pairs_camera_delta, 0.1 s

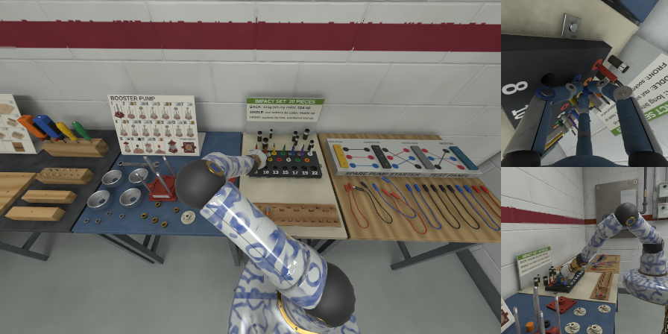R 52 -51 908, 23 -18 96, 15 -96 -22, 10, tips 0 -12 146, 12 7 146, -12 6 146. Base. Camera 727, 0 -63 -78

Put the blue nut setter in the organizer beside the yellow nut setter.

position x=+0 y=+2 z=+2 rotation rx=+0.0 ry=+0.0 rz=+0.1 grip=-10 thumb thumb_x=+0 thumb_y=+1 thumb_z=-1 index index_x=-2 index_y=+0 index_z=-1 middle middle_x=+2 middle_y=+0 middle_z=-1 | base forward=+0 left=+0 turn_left=+0.0
